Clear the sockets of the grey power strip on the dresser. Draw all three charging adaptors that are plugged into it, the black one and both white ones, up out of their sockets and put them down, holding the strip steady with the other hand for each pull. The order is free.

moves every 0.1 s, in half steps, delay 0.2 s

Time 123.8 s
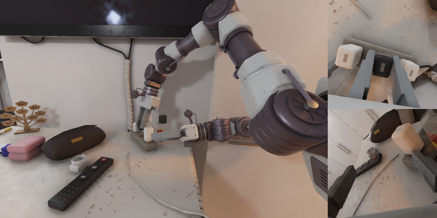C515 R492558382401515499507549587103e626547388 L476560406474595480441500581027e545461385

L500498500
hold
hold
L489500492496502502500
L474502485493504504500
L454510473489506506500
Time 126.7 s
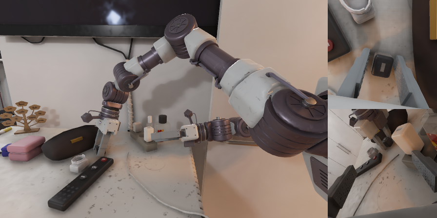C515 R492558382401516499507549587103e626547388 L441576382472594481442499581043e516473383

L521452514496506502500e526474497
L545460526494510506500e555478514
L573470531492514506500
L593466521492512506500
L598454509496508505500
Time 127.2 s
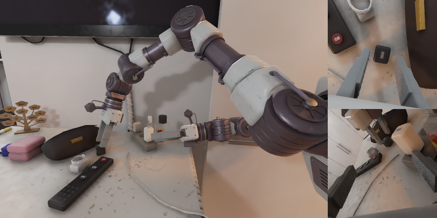C515 R492558382401516500507549587103e626547388 L445567385470594481445500583043e522468383

L597444503
L597440507500498500500
L592438519500494500500
L588442528502494499500
L578460531501494497500
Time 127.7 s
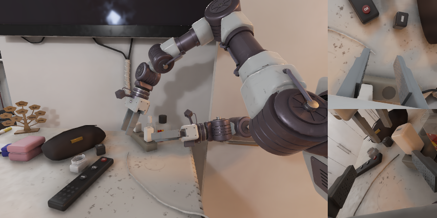C515 R492558382401515499507549587103e626547388 L467557388465592480450500586043e547459384

L565480529501494497500e535486486
L540504519e512498498
L518516508e499506507
L504518500
hold
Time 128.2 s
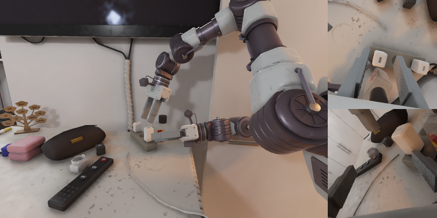C515 R492558382401515499507549587104e626547388 L485549395467592479446500584043e561454379

hold
hold
L499512498
L498528496
L497544495
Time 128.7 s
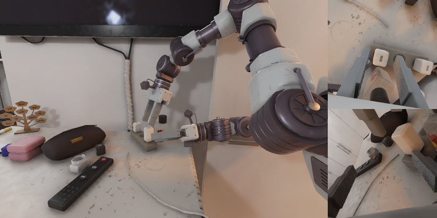C515 R492558382401516499507549587104e626547388 L485551395467592479446500584043e561455380

L498546496500500500497
L498542496
L501534497
L501518497
hold
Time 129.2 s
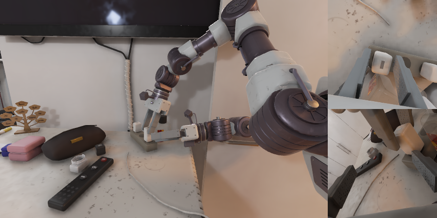C515 R492558382401516499507549587103e626547388 L484561395467592478446500584040e559459385

hold
L502498499500500500460
hold
hold
hold
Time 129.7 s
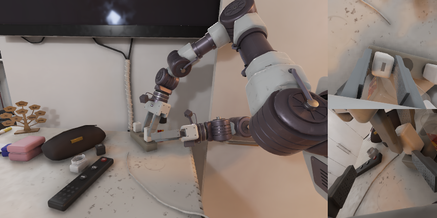C515 R492558382401516499507549587103e626547388 L484563395467592478446500584034e558461386

hold
hold
hold
hold
L501492497
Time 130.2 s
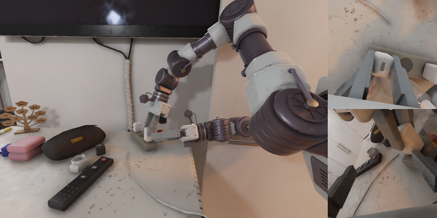C515 R492558382401516499507549587103e626547388 L484563395467592478446500584027e558461386

L501484497
L501474497
L502470499
L502472499
L502470499
L501478497
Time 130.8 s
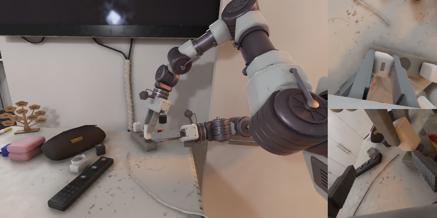C515 R492558382401516499507549587104e626547388 L484559395467592478446500584027e559459384

hold
hold
L502500499
hold
L495502496
L483506493501504502500
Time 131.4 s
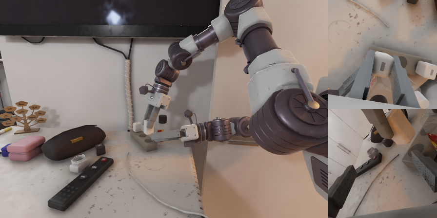C515 R492558382401516499507549587103e626547388 L484555395467592478446501584027e560457383

L464514483502508504500
L446520472502512504500
L431524460501516502500e444514510
L418526453499522503500e428514505
L418528453498522501500e422516503
